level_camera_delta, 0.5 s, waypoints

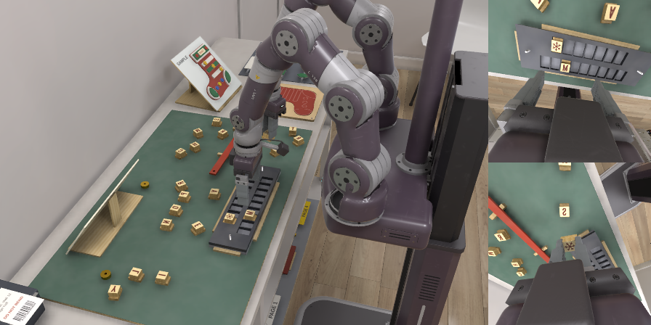R 52 870 1316, 0 100 1, 75 1 -66, 23. L -8 871 1051, 1 100 0, 30 -1 95, 94. Base. Camera 991, -1 60 80, 100 2 0

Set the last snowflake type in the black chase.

R499528500500500500497 L500528500 B500500500
